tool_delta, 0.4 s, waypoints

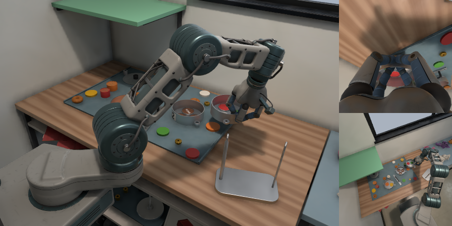R 258 559 839, -11 96 26, -92 -20 34, 3, tips 0 -11 156, 12 0 156, 0 11 155, -11 0 156. Base. Camera 667, 1 55 84, 100 -2 0

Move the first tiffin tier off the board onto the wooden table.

R541425500502502499497t500517490i474498482m502478486r524498484 B500500500
